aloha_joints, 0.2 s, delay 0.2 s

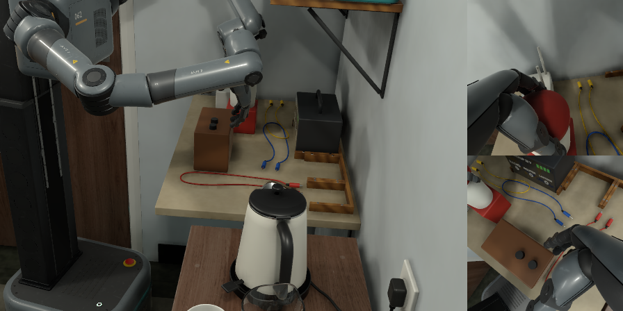R joints 60 40 -39 67 -91 100 -157, 536 -72 221, -75 18 -64, 65 39 -65, 96, tips 17 -13 122, 29 106 123, 6 107 124, -18 107 121. L joints 112 53 -123 94 -86 92 1, 527 254 184, 32 20 -92, 53 -85 0, 84, tips 17 -2 125, 29 -106 123, 6 -100 124, -17 -97 121. Torso joints 688. Base. Camera 929 -1372 798, -23 85 -48, 96 28 5
[1.959, 0.932, -2.141, 1.643, -1.495, 1.613, 0.014, 0.88, 0.017, -0.002, 0.125, 0.029, -0.106, 0.123, 0.006, -0.100, 0.124, -0.017, -0.097, 0.121, 1.047, 0.695, -0.683, 1.169, -1.584, 1.752, -2.743, 1.00, 0.017, -0.013, 0.122, 0.029, 0.106, 0.123, 0.006, 0.107, 0.124, -0.018, 0.107, 0.121, 0.688, 0.000, 0.000, 0.000]

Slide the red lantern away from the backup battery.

[2.015, 0.985, -2.137, 1.785, -1.521, 1.618, 0.033, 0.73, 0.018, -0.037, 0.125, 0.027, -0.080, 0.128, 0.006, -0.082, 0.124, -0.017, -0.096, 0.121, 1.042, 0.702, -0.680, 1.184, -1.583, 1.753, -2.736, 1.00, 0.017, -0.013, 0.122, 0.029, 0.106, 0.124, 0.006, 0.107, 0.124, -0.018, 0.107, 0.122, 0.688, 0.000, 0.000, 0.000]
